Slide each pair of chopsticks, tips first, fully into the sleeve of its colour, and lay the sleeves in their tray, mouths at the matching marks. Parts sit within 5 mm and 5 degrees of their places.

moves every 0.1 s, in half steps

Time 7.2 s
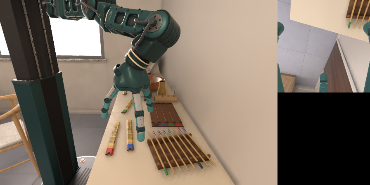C520 R496555346500600500597500477148t500416653i573542653m427542653e468477386

hold
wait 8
R502504499500498500500
R510526497496488495500t500506500i495497500m505497500
R516546494492480494500t500512500i490494500m510494500
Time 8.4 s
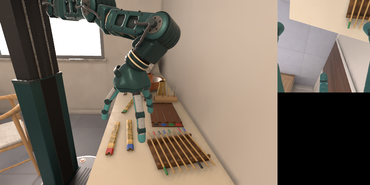C520 R496557345501600499598499480148t500418653i571541653m429541653e468479386

R513536494493484495500t500511500i490494500m510494500
Rt500508500i491495500m509495500
Rt500506500i491495500m509495500
Rt500505500i491495500m509495500
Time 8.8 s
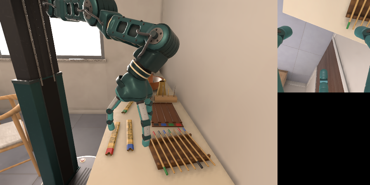C520 R498561344503600496599496487119t500431653i558534653m442534653e469481387

Rt500506500i491495500m509495500
R501500502t500507500i491495500m509495500
Rt500508500i490494500m510494500
Rt500508500i490494500m510494500
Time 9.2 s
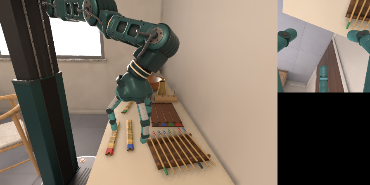C520 R498561345503600496599496487096t500440653i547527653m453527653e469481388

Rt500508500i490494498m510494498
Rt500508500i490494492m510494492
Rt500508499i490494487m510494487
Rt500510497i496498493m504498493
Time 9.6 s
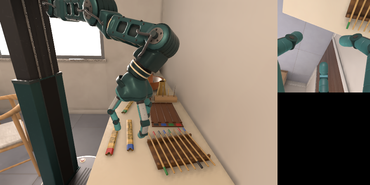C520 R498561345503600496599496487067t500450653i533519645m467519645e469481388

Rt500512492i497498495m503498495
R504504502500496497500t500511490
R512510505502492496500t500505494i499499498m501499498
R520518511503486495500t500504496
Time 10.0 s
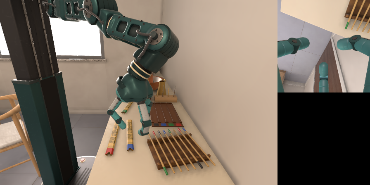C520 R499562345505600497599495490054t500463643i530517640m470517640e469481388

R527526516503482495500t500502501i495497498m505497498
R534530521503476492500t500499500i500500499m500500499
R539538527505470490500t500501498i500500499m500500499e504544523
R543542534505464488500t500501497i502501501m498501501e502552527
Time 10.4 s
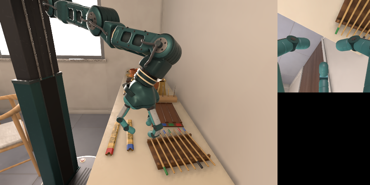C520 R506568349511599501599489506051t500464642i529516639m471516639e470490392

R544546542505460488500e497564534
R542546549505454488500t500500499e496570538
R537550555505450488500e491578542
R534548561505446488500
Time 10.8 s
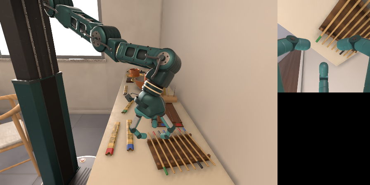C520 R515578360517598510591480537052t500465640i530517640m470517640e470504399

R527550569502444487500
R518548574501440489500
R508544577501438492500
R500540577498436491500
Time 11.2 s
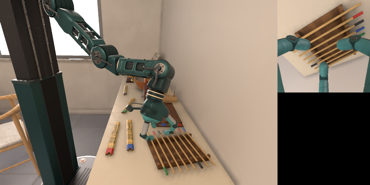C520 R519588375518596519565474571052t500465640i530517640m470517640e465521411

R489536576496436493500
R479532576495436494500
R472524572493438495500
R464520568490438498500
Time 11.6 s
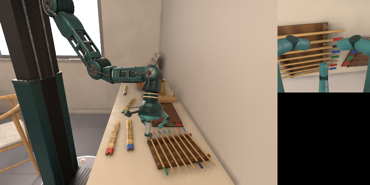C520 R515595391512597523525475593052t500465640i530517640m470517640e454536424

R460512561487440498500
R457508555487444498500
R455502549486448499500
R454498542487452500500
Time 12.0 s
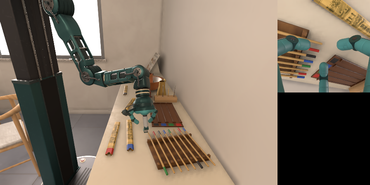C520 R506597402505599516485485598052t500465640i530517640m470517640e440546434

R453494535487456500500
R458492528487460500500
R463490524487466500500
R467490520487472500500
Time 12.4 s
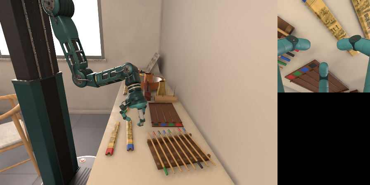C520 R497595409501600507457494590052t500465640i530517640m470517640e428550440

R471490515490476501500
R478492511493482501500
R487494506494488500500
R493496504497494500500
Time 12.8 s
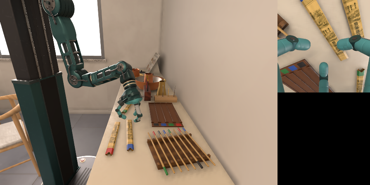C520 R492593411500600500445500583052t500465640i530517640m470517640e421552443

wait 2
R500500500500500500500
hold
R500502500
R500520500
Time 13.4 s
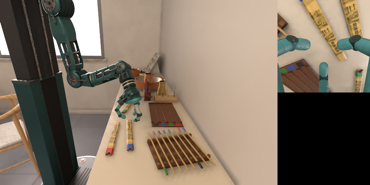C520 R492593411500600500444500583052t500465640i530517640m470517640e421552443

R500540500
R499552498500498500500
R499554498
R499556498
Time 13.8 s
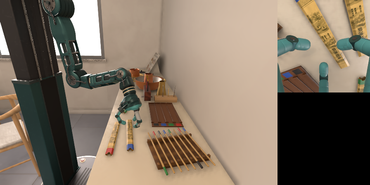C520 R492603411500600500443500582052t500465640i530517640m470517640e419552443

R500554500
R500544500
R500534500
R500526500
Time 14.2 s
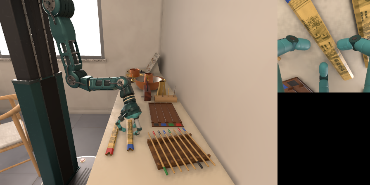C520 R492612411500600500443500582052t500465640i530517640m470517640e419552443

R500522500
R500514500
hold
hold
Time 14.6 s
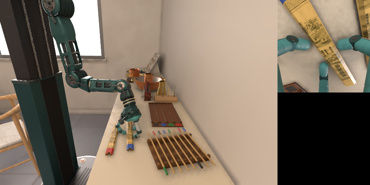C520 R492615411500600500443500582052t500466640i530517640m470517640e419552443

R500504500t500502498i498499497m502499497
R500508500t500509497i493496497m507496497
R500508500t500501500i499500500m501500500
Rt500501500i498499500m502499500
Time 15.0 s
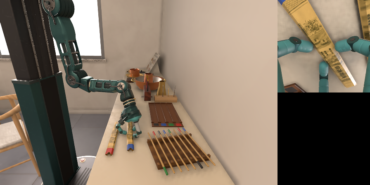C520 R492616411500600500443500582043t500470637i526515638m474515638e419552443

Rt500501498i497498497m503498497
Rt500503498i496498497
Rt500503498m503498497
Rt500505499i494497498m505497498
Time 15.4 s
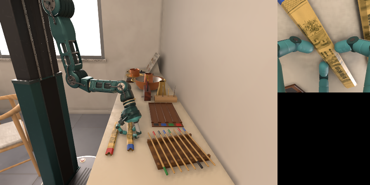C520 R492616411500600500443500582040t500472636i525515636m476514635e419552443

R498496501
R501478507
R504462517500502500500
R516460549500508500500
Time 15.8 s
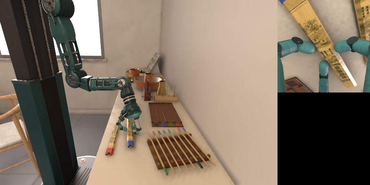C520 R492611414500600500444500583037t500474636i525515636m478513635e418552444

R525468581500514500500m502499499
R532480602500518500500
R533488606500518500500
R532496602500516500500
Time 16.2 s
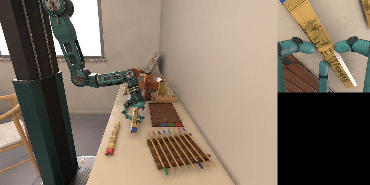C520 R499607434501600499455501589037t500475636i525514636m478513635e424551447

R527502590501514502500
R519512565501512502500
R511518538
R504516517
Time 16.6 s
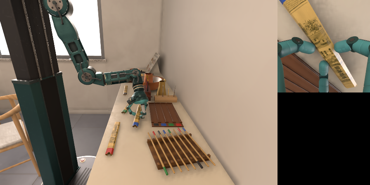C520 R503610446500600499461501592037t500475636i525514636m478513635e431550451

hold
hold
hold
R500508497500502500500
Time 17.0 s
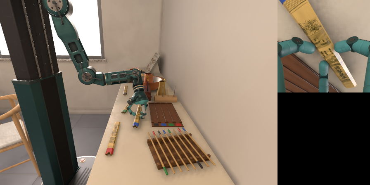C520 R503611447500600500461500592037t500475636i525514636m478513635e431549451

R502516499497502500500
R502518499497502500500
R502516499
R502514499
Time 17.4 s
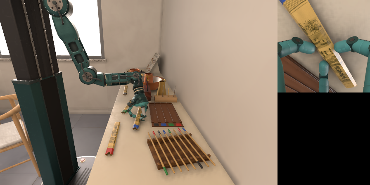C520 R503614446500600498462501593037t500475636i525514636m478513635e432549451

R500512500
R500508500
hold
R500500500
hold
Rt500501499
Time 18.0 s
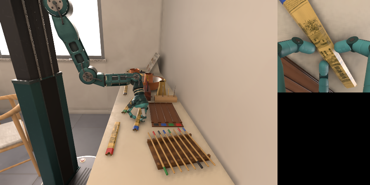C520 R503616446500600498462501593037t500475636i525514636m478513635e432549451

Rt500499500i497498499m501500500
Rt500496501i501500500m497502501
Rt500493501i503502500m494503501
Rt500494501m494504502
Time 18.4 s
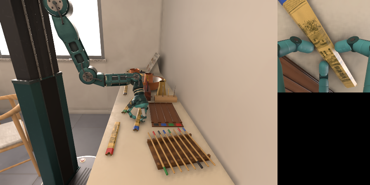C520 R503616446500600498462501593042t500471637i526515636m475514636e432549451

hold
hold
R500498500
hold
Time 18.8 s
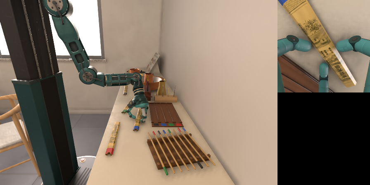C520 R503615446500600498462501593049t500467637i528516636m472516637e432549451

R500494500
R500492500
R500484500
R499478498
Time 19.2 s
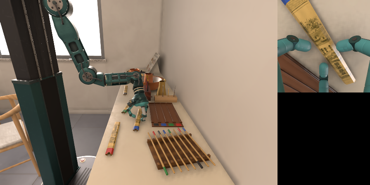C520 R503613446500600498462501593049t500467637i528516636m472516637e432549451

R500474500
R500474500
R500478500
R500486500
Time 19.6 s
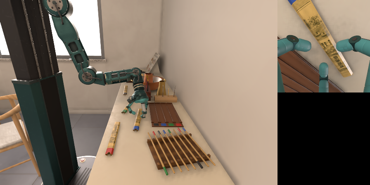C520 R503608446500600498462502593049t500467637i528516636m472516637e431549451

R500494500
hold
hold
hold
R500484500
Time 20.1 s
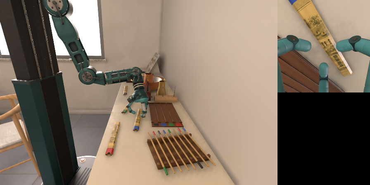C520 R503608446500600498462501593049t500467637i528516636m472516637e432549451

R500470500
R500464500
R500468500
R500480500
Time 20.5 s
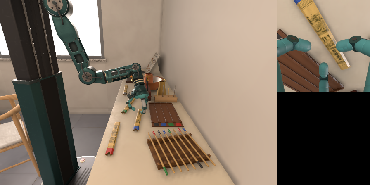C520 R503601446500600498462501593049t500467637i528516636m472516637e432549451

R500492500
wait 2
Ri500500501
Rt500494505i505503506m495503505
Rt500480514i519511515m481511514
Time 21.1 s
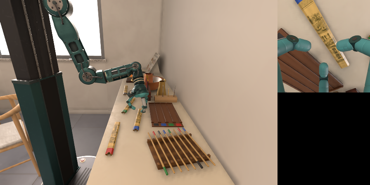C520 R503600446500600498462501593052t500466638i530517639m470517639e432549451

Rt500464515i529517515m471517515
Rt500459509i533519509m467519509
hold
Rt500485499i515509499m485509499
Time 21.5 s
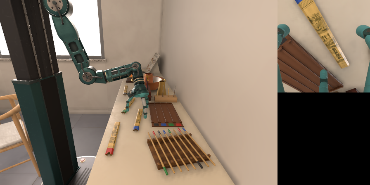C520 R503600446500600498462501593137t500421654i566538654m435538654e432549451

hold
hold
hold
B501500500
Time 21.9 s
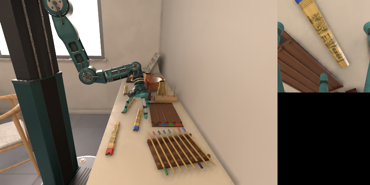C520 R503600446500600498462501593148t500416653i573542653m427542653e432549451

B508500501
B521500502
B536500504
B549500505
